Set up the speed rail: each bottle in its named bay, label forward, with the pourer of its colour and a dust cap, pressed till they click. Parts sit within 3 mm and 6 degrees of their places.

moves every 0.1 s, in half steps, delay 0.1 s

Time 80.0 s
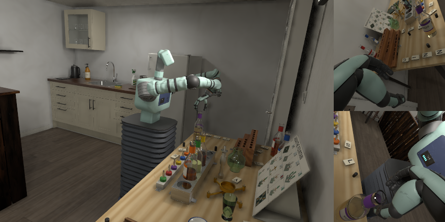C514 R568595637500600500403500475044t513511604i518568605m503568605e542540594 L616578726500600500475500597044t513489604i518432606m504433606e550555777

R496556498
R497548499
R497540499t500503500i500497500m500497500
R496530498t500505500i500495500m500495500
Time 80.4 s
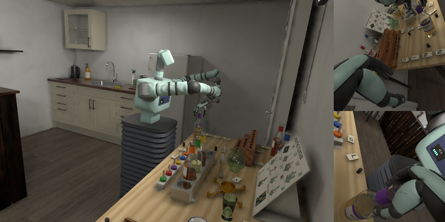C514 R569606637500600500403500475043t513511604i518567605m503567605e544548594 L616578726500600500475500597044t513489604i518432606m504433606e550555777

R495518499t500505500i500495500m500495500
R495508499t500504500i500495500m500495500
R497500499t500504500i500495500m500495500
Rt500504500i500495500m500495500
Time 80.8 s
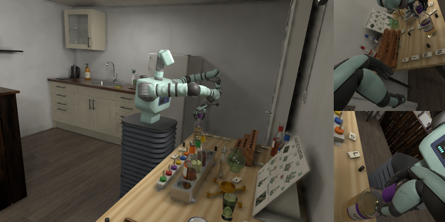C514 R568609637500600500403500475032t513517604i518561605m503561605e544550593 L616578726500600500475500597044t513489604i518432606m504433606e550555777

Ri500495500m500495500
Rt499504500i500495500m500495500
Rt499499500i500499500m500499500
Rt500507499i500496499m500498499
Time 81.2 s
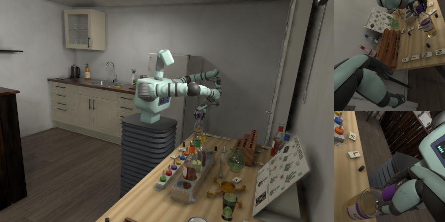C514 R568609637500600500403500475026t513518605i518557606m503557606e544550593 L616578726500600500475500597044t513489604i518432606m504433606e550555777

Rt501515496i500491497m500496498
Rt502521494i500488496m500494497
Rt502519494m500493497
Rt501513497i499491498m501493498
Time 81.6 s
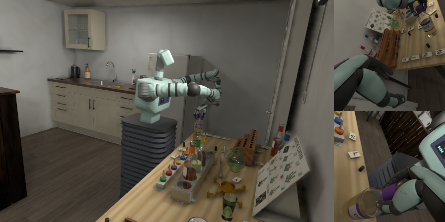C514 R568609637500600500403500475023t513521604i518556605m503557605e544550594 L616578726500600500475500597044t513489604i518432606m504433606e550555777

R496494498
R497488499
R497484499
R496480498500498500500t501515496i500491497
